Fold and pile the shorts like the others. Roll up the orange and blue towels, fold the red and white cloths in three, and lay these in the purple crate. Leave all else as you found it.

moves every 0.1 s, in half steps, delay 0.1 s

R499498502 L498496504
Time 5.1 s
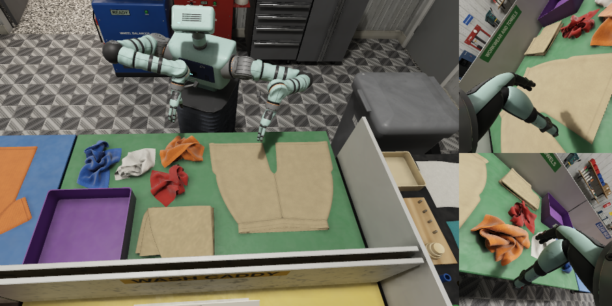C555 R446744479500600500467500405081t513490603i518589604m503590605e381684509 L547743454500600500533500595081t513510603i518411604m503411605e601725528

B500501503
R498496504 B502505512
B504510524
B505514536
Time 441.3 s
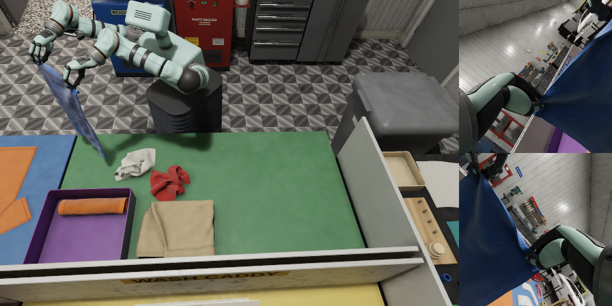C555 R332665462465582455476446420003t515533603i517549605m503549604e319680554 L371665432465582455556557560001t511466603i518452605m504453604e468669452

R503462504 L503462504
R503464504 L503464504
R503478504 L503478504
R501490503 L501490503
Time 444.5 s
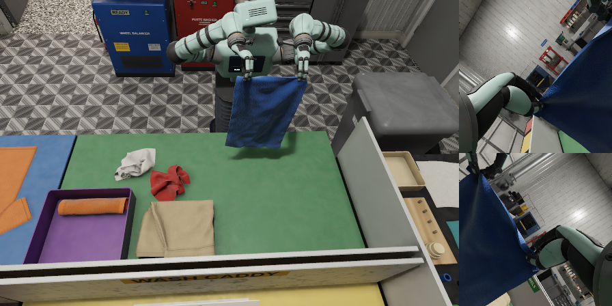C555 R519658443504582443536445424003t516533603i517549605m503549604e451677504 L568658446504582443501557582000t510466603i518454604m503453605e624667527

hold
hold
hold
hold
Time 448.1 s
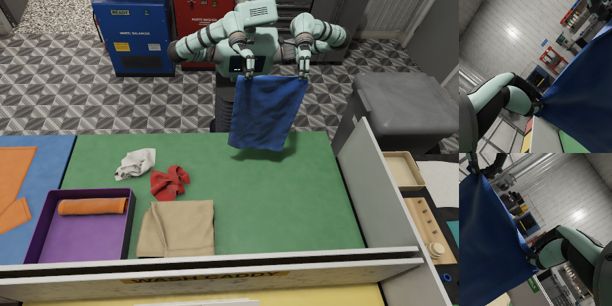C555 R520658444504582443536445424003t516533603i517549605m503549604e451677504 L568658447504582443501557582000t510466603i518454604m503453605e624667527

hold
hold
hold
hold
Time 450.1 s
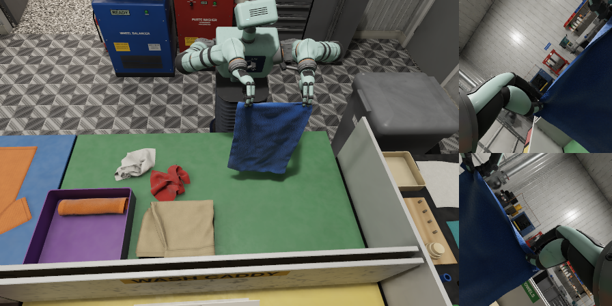C555 R520665416504577437532439427003t516533603i517549605m503549604e459685498 L570665420504577437503563578000t510466603i518453605m503453605e617675516

R502520450 L504520449492500498500e473520476
R502520450494500499500 L502522448494500499500e470518479
R501522452492500498500 L503522451494500499500
R502524454492500498500 L503524455494500499500
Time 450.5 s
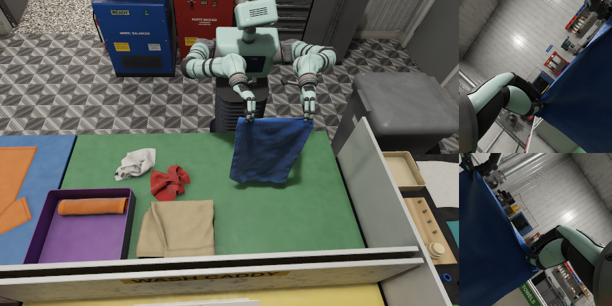C555 R521670404504575433531436430003t516534603i517549605m503549604e465688495 L571670407505575433504566575000t510466603i518453605m503453605e612679511

R503526457494500499500 L503524457493500501500
R502524459494500499500 L502524459493500501500
R502522463494500499500 L502522463494500499500
R501522470 L501522470494500499500
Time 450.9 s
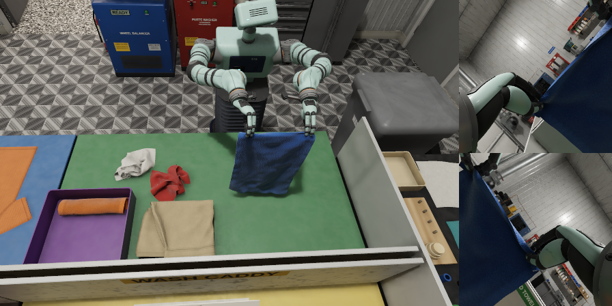C555 R521677393505572430531433433003t516534603i517549605m503549604e471692494 L571676397504572430504569572000t510466603i518453605m503453605e606684507

R500518476496500500500 L501518474
R502514481496502500500 L503514479496500500500
R500508491 L500508491
R500502504 L500502504
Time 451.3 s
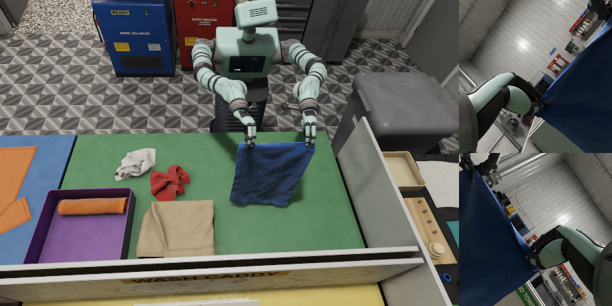C555 R522681387505570429530431434003t516534603i517549605m503549604e478693493 L572681390505570428504572570000t510466603i518453605m503453605e600688504

R499506517 L499504515500500500500
R497514525 L498514523503500499500
R495520529503498499500 L498520528
R497522530504498500500e464514496 L497522530504500500500
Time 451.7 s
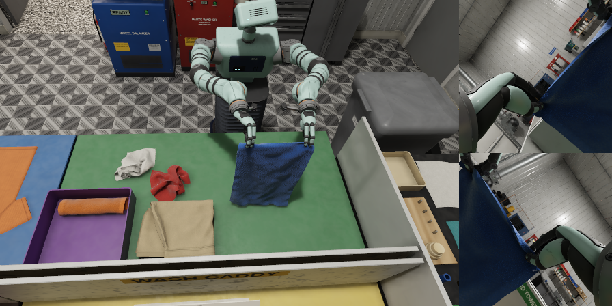C555 R522683390504570429530431434003t515534603i517549605m503549604e474696493 L571683393505570429504571570000t510466603i518453605m503453605e603689504

R498524532504500500500 L498524532
R497526534504500500500 L499526535504500502500
R496526536504500500500 L499528535506500501500e527504508
R496530536506500501500 L499528535e523502507
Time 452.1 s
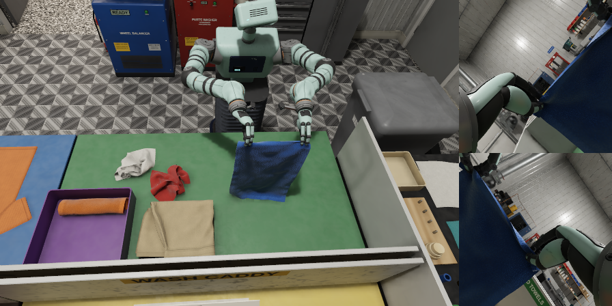C555 R521689395505572430530433433003t515534603i517549605m503549604e464699492 L571689398505572430504570572000t510466603i518453605m503453605e612691506

R497532539 L497530539504500500500
R497534539506500501500 L496534540506500501500
R497534539506500501500 L497534539506500501500
R496534540506500501500 L499534539506500501500
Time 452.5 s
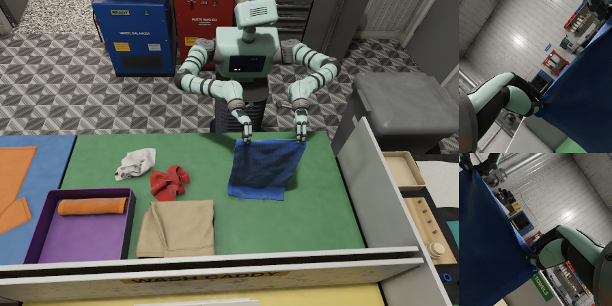C555 R521697404504575434530436430003t515534603i517549605m503549604e456703493 L571697407505574433504567574000t510466603i518453605m503453605e619691508

R496536542506500501500 L497538543506500501500
R497538543506500501500 L497538545506500501500
R497538543506500501500 L497538545506500501500
R498538546506500501500 L497538545507500499500e516506508
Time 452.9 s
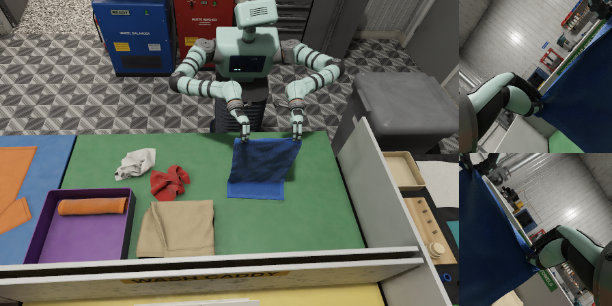C555 R520706413504577436531439427003t515534603i517549605m503549604e450708494 L570706416504577436503564577000t510466603i518453605m503453605e625694511

R498540546507500499500 L497538545507500499500e517502510
R496540547507498499500e477514507 L498540546506500501500
R496540547506498501500 L498542546508500502500
R498542547508500502500 L498542547509500500500
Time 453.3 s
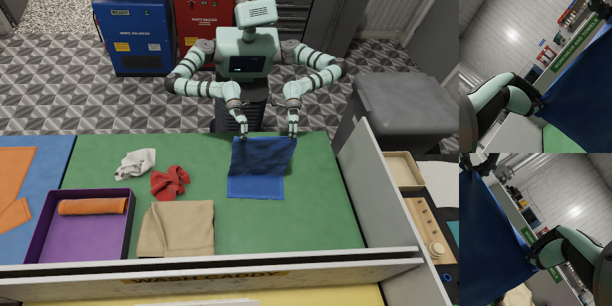C555 R519716423505580440531442425003t515533603i517549605m503549604e444712495 L569716426504580440503560580000t510466603i518453605m503453605e630695514

R498542547508500502500 L495542548507500499500
R498542547508500502500 L496542547506500501500
R496542547509500500500 L498542546511500501500
R497542545511500501500 L498542547513500501500
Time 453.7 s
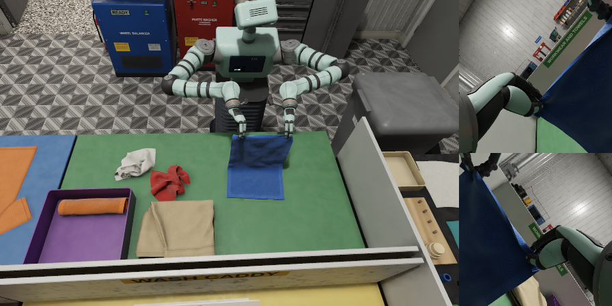C555 R519726433504583444531446422003t515533603i517549605m503549604e440716497 L569726436504583444503556583000t510466603i518454604m503453605e634698515

R498542546513500501500 L496542547513500501500
R498540546513500501500 L497542545513500500500
R497542545513500500500e491508505 L498542546513500500500e503504504
R497540545513500500500 L498542546513500501500
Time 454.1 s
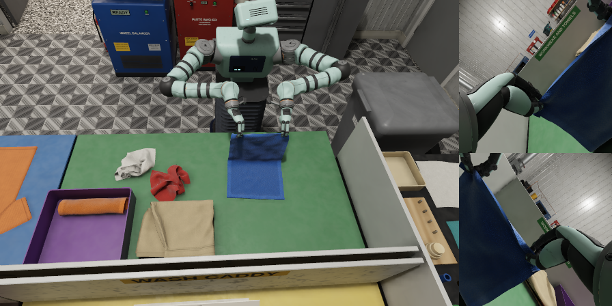C555 R518736443504588452532453417003t515533603i517549605m503549604e437719498 L568736446503588452503548588000t510466603i518454604m503453605e636700517

R497540545513500501500 L497540545513500501500
R499540544513500501500 L497540545513500500500
R497538543513500501500 L497538543512500499500
R497538543513500501500 L498536541511498501500
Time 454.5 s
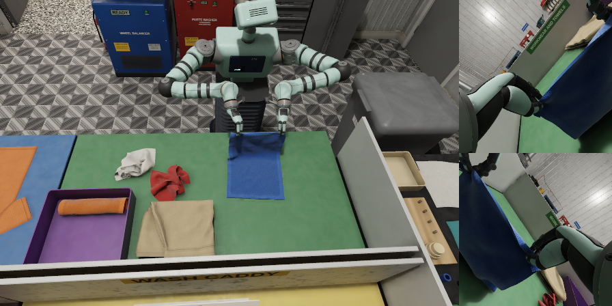C555 R518746452503592460532461413003t515533603i517548605m503549604e435722499 L567746456503592460503540592000t510467603i518454604m503454604e637702517

R498538541513500501500 L496536540513498501500
R496534540511500501500 L496536540513500501500
R497532539513500501500 L497534539513500500500
R498532537515500501500 L498532537513500500500
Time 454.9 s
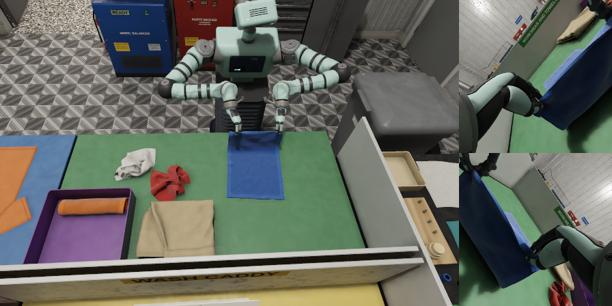C555 R517755461502595468532469410003t515533603i517548604m503549604e434725500 L567755464502595469502531595000t510467603i518454604m503454604e638705517

R498530537515500501500 L498530537513500500500
R499530535514500502500 L499528535515500501500e496502498
R498528532514500502500 L498526532514500502500
R496524531513500500500 L496524531513500501500
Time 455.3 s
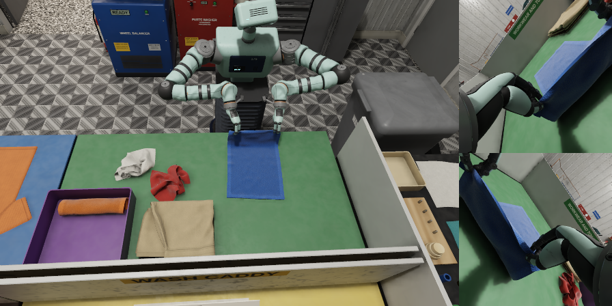C555 R517762469501598479532480408003t515533603i517548604m503549604e433727501 L566762472502598479502521598000t510467603i518454604m503454604e638706517

R497522530513500500500 L497524530513500500500
R499522526511500501500 L498522528511500501500
R500520524511500501500 L499520526511500501500
R499516522508500502500 L499516522511500501500
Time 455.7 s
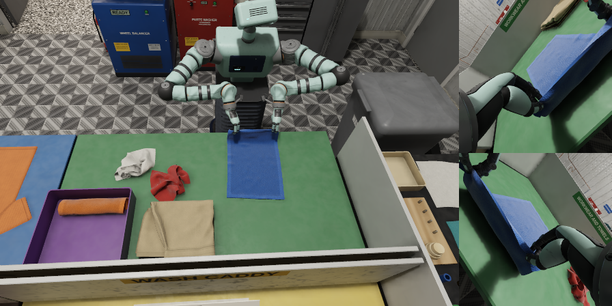C555 R516768475501599488532488406003t515533603i517548604m503549604e433729502 L566768478501599487502513599000t510467603i518454604m503454604e638708517

R499506515506500501500 L499506513
L499500506
R499498502500500500500
hold
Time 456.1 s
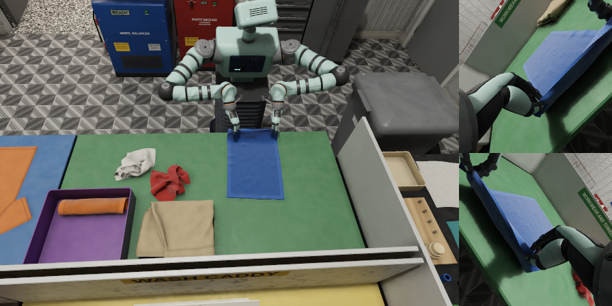C555 R516770477501600492532492406003t515533603i517548604m503549604e433730502 L566770481501600491502509600000t510467603i518454604m503454604e638709516

hold
hold
hold
R501496503
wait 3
R501502503506502501500 L500502500506500501500
R501508503513502500500 L499510497515502501500
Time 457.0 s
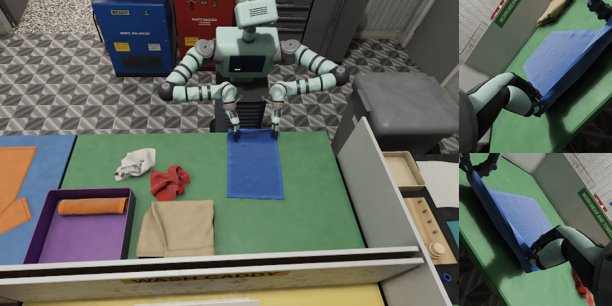C555 R516770477501600492532492406003t515533603i517548604m503549604e433730502 L566770481501600492502508600000t510467603i518454604m503454604e638709516

R499512502518502500500 L499512493520502500500
R497514501522504501500 L497512492522502501500
R498512499523504502500 L499512493523502502500
R501512498526502501500 L502512492526502501500
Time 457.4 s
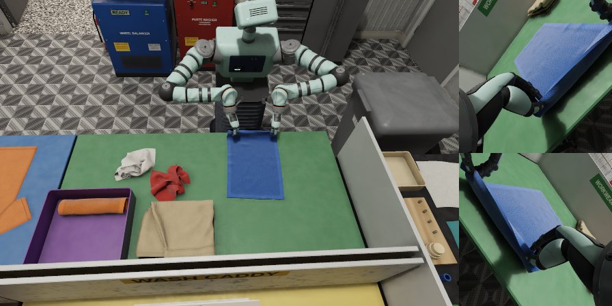C555 R516773478500600507530507405003t515533603i517548604m503549604e434730501 L565773479500600507503493600000t511467603i518454604m503454604e637709516

R502510496528500502500 L501512489528500502500
R501510494530500503500 L499510488530500503500
R500510491530500501500 L501508489530500503500
R499508488530500501500 L501508487530500501500
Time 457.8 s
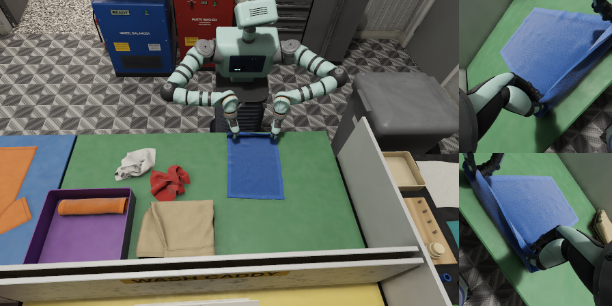C555 R516776477498596529529528408003t514533603i517548604m503549604e436729500 L566776477498596529504471596000t511467603i518454604m503454604e636709514

R501508489530500501500 L500510487529500500500
R502510492530500503500 L501510485528500502500
R500510491528500502500 L502510486528500502500
R501510489526500501500 L500510487525500503500
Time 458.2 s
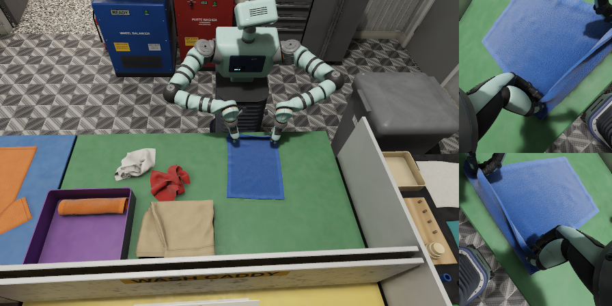C555 R516779475497586550528549417003t514533603i517548604m503549604e440729498 L566779474497587550505450587000t511467603i518454604m503454604e632711511

R501510489524500500500 L499510488523500502500
R500510491522500501500 L501508489522500501500
R499508493519500502500 L502506490520500500500
R500504496515500501500 L502506492515500501500
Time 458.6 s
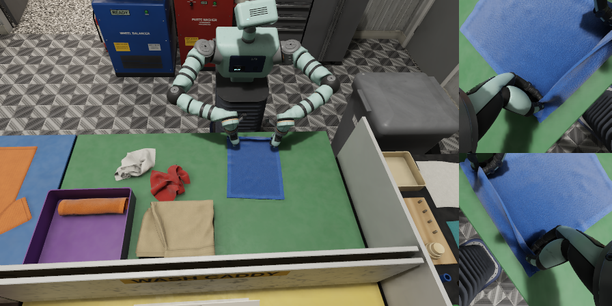C555 R516781473496576565528564428003t514533603i517548604m503549604e444730496 L566781472496576565506435576000t511467603i518454604m503454604e627714508

L502502496509500500500
R499498502502500501500 L499498502
hold
R501498503 L501498503
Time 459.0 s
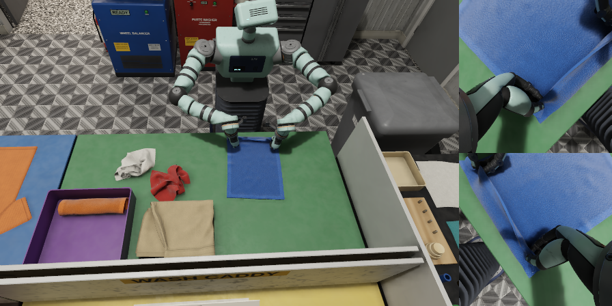C555 R516782472495572569527568432003t514533603i517548604m503549604e447731495 L566782471495572569506431572000t511467603i518454604m503454604e624716506

Ri500495499
hold
R499498502
R499498502t500507498m500498500 L502498501
R499498502i500495498
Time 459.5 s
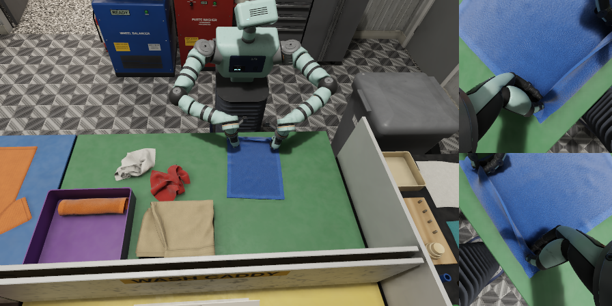C555 R516782472495572569527568431003t514532603i517547605m503548604e447731495 L566782471496572569506431572000t511467603i518454604m503454604e624716506

hold
R499498502t500508497
Ri500494498
R499496502496502500500 L499496502496502500500
R497496501487504500500 L499496502487504500500
R497496501479506501500 L499496502481504502500
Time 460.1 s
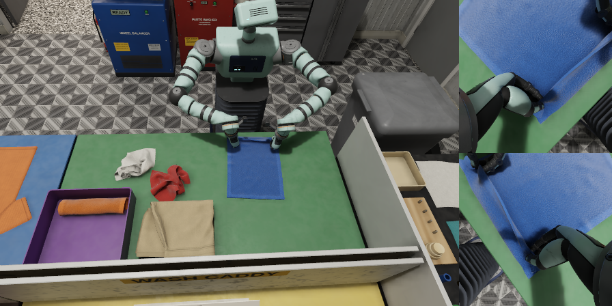C555 R516782472496573568527567430002t514533603i518547605m503548604e446731495 L566782471496573568506432573000t511467603i518454604m503454604e624716506

R497494501477508502500 L499494502479506501500
R497494501477508502500 L500494500479506501500t503492498
R498496499477506502500 L498496499479506501500
R498496499479506501500t499507498 L500496500479506501500t502493498i500504499m500501500
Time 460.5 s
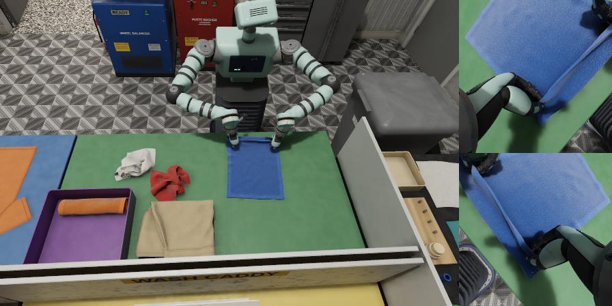C555 R516782471498583555522554419002t514533603i518548605m503548605e443730497 L566782470498582557510444582000t511467603i518454604m503454604e628715509

R497496501479506501500i499495498 L500496500479506501500t502497499i500502499m500499500
R497496501478506501500t499506498 L500496500479504501500t502502500i500499500m500498500
R498496499479502501500t499502500i500498500m500499500 L499496502479502501500t501504501i500498501m500497501
R500498500482500500500t499497501i500501500m500501500 L499498502480500500500t501505501i499498501m500497501
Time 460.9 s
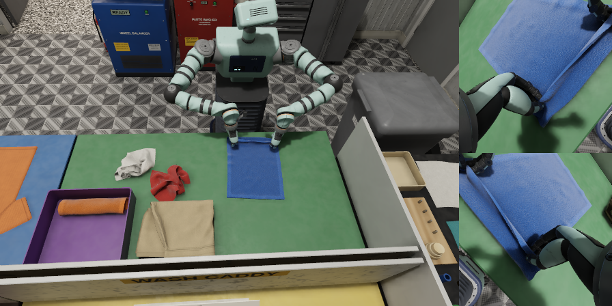C555 R516782470500591541518540410002t514533603i518548605m503548605e440729498 L566782469499590543514457589002t512467604i518452605m503453605e631715511

R500498500482500500500t499496501i500501500m500502500 L500498500478500499500
R501496498480500500500t499494501i500503500m500504501 L500496500478500501500t500504500i500497500m500497500
R500496496477500498500t499494500i500503500m500503500 L501496498476500500500t500502500
R499498497476500500500i500503500m500502500 L500498500474500499500t500502500m500497500
